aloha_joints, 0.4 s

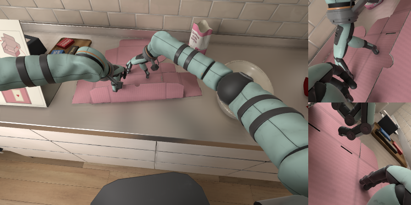R joints 70 22 -48 57 95 -69 -10, 608 -1 13, 2 2 -100, 42 91 3, 81, tips 15 -6 103, 18 89 104, 5 88 105. L joints 81 51 -78 109 71 -70 81, 512 68 56, 0 0 -100, -91 41 0, 28, tips 13 -12 90, 13 -70 91, 5 -36 63. Torso joints 260. Base. Head -7 50. Camera 121 -10 485, 56 -8 -83, -12 -99 1
[1.421, 0.897, -1.367, 1.904, 1.232, -1.213, 1.417, 0.35, 0.013, -0.012, 0.090, 0.013, -0.070, 0.091, 0.005, -0.036, 0.063, 1.224, 0.385, -0.844, 1.001, 1.665, -1.200, -0.179, 1.00, 0.015, -0.006, 0.103, 0.018, 0.089, 0.104, 0.005, 0.088, 0.105, 0.260, 0.000, 0.000, 0.000, -0.122, 0.867]

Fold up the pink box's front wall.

[1.359, 1.072, -1.365, 1.975, 1.328, -0.951, 0.924, 0.37, 0.012, -0.010, 0.090, 0.013, -0.070, 0.091, 0.005, -0.036, 0.063, 1.226, 0.365, -0.852, 0.961, 1.669, -1.208, -0.194, 1.00, 0.016, -0.006, 0.103, 0.018, 0.089, 0.104, 0.004, 0.090, 0.106, 0.259, 0.000, 0.000, 0.000, -0.122, 0.867]
